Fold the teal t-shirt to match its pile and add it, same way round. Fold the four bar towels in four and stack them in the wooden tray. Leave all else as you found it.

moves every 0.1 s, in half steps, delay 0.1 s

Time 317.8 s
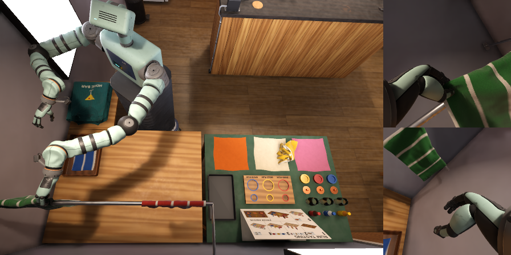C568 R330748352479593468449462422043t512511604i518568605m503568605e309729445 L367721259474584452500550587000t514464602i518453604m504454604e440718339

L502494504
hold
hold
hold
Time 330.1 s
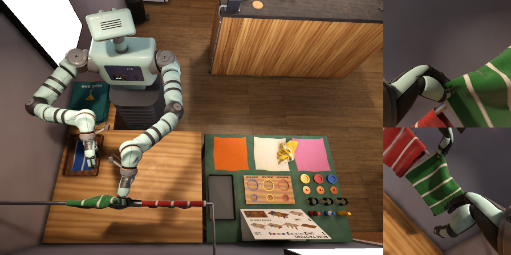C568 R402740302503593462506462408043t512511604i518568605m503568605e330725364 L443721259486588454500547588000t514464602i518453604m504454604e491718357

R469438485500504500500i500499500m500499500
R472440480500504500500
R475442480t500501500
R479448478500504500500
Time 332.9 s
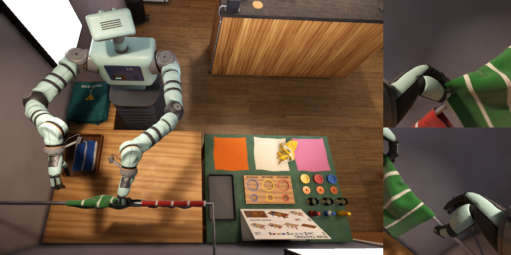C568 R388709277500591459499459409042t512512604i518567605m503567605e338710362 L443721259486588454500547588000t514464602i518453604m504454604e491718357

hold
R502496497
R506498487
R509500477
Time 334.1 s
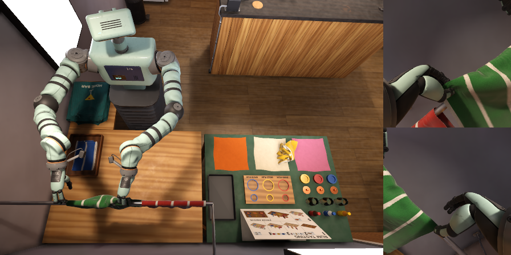C568 R392713264500591459499459409042t512512604i518567605m503567605e350710359 L443721259486587454500547588000t514464602i518453604m504454604e491718357

R501514488t500502500i500498500m500498500
R500518490t501506500i500496500
R500524493t500502500i500498500m500498500
R499526494t500505500i500497500m500498500
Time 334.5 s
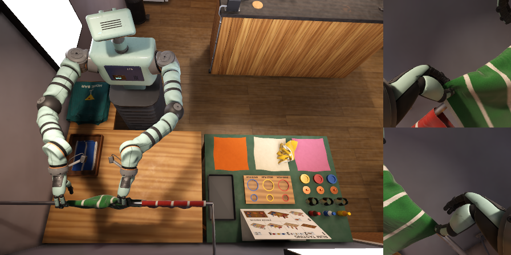C568 R392717260500591459499459409037t513515604i518564605m503565605e353711358 L443721259486588454500547588000t514464602i518453604m504454604e491718357

R499526494t501510498i500493499m500495499
R500526493t500502500i500499500m500499500
R500524493i500501500
R500524493t499496501m500500501
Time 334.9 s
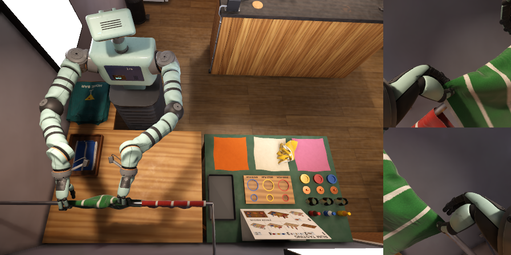C568 R392723258500591459499459409028t513520604i518560605m503562605e354715358 L443721259486588454500547588000t514464602i518453604m504454604e491718357

R500522493i500500501m500499500
R501518496t500499500i500499500
R498512499
R499504502
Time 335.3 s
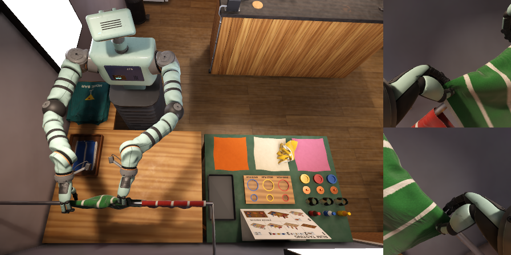C568 R392728255500591459499459409031t513518605i518561605m503562605e356717357 L443721259486588454500547588000t514464602i518453604m504454604e491718357

hold
hold
hold
hold
R501498506
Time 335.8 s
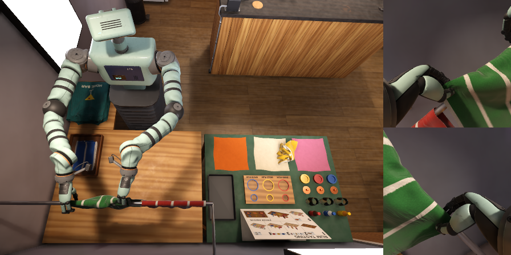C568 R392729255500591459499459409031t513518604i518561605m503561605e356717357 L443721259486587454500547588000t514464602i518453604m504454604e491718357

R503498507
hold
R501496506
hold
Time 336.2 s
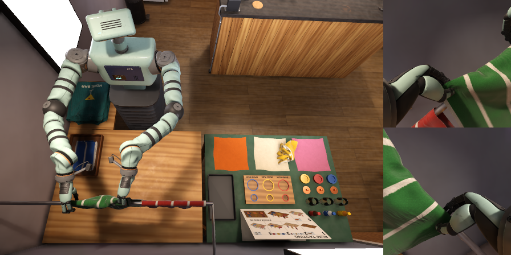C568 R392729255500591459499459409031t513518604i518561605m503561605e356718357 L443721259486588454500547588000t514464602i518453604m504454604e491718357

hold
Rt500505500i500496500m500495500
hold
Rt500505500i500496500m500495500
Rt500504500i500496500m500495500
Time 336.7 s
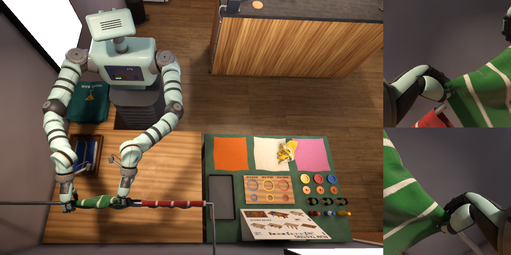C568 R392729255500591459499459409023t513521605i518557605m503557605e356718357 L443721259486588454500547588000t514464602i518453604m504454604e491718357

Ri500499500m500499500
Rt500508498i500496499m500498499
Rt500501500i500499500m500499500
Rt500507498i500496499m500497499
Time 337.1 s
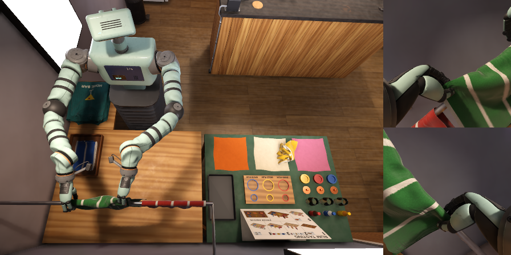C568 R393729256500591459499459409017t513524604i518554605m503554605e356718357 L443721259486587454500547588000t514464602i518453604m504454604e491718357

Rt500499500i500500501m500500501
Rt500505499i500499500m500499500
Rt501511497i500496499m500498499
R499496504t502518495i499491497m500495498
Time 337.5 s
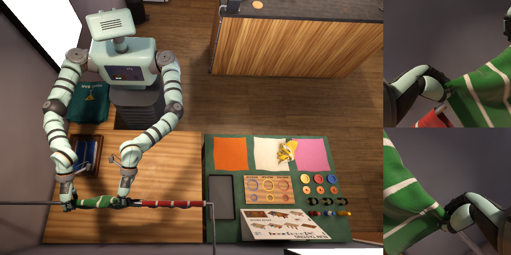C568 R392729256500591459499459409016t513524604i518552605m503553605e356718357 L443721259486587454500547588000t514464602i518453604m504454604e491718357

Rt500499500i500500501m500499501
Rt500499500i500501501m500497501
Ri500503501m500496501
Rm500495500
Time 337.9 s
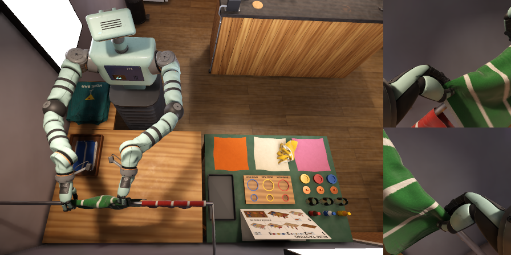C568 R392729256500591459499459409015t513523604i518551605m503550605e356718357 L443721259486587454500547588000t514464602i518453604m504454604e491718357

Rm500494500
Rm500494499
Rm500493499
Rt500503500i500498500m500497499
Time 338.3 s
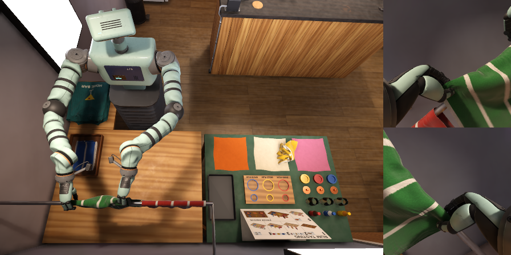C568 R392729255500591459499459409015t513522605i517553606m503547607e356717357 L443721259486588454500547588000t514464602i518453604m504454604e491718357

Rt501509498i500494498m501495497
Rt501516496i500490497m501492496
Rt502519494i500490496m501491495
hold
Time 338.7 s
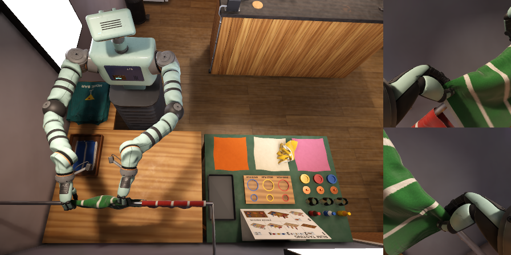C568 R392729255500591459499459409011t513523604i518549604m504547607e356718357 L443721259486588454500547588000t514464602i518453604m504454604e491718357

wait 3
Rt501517495
R501494506
hold
hold
R500492507
hold
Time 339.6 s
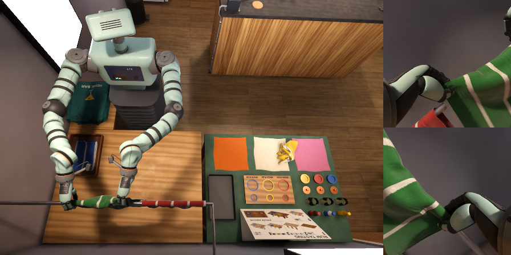C568 R392729255500591459499459409011t513524604i518548604m504546606e356718357 L443721259486588454500547588000t514464602i518453604m504454604e491718357

R501490508
R501488508
R500486510
hold
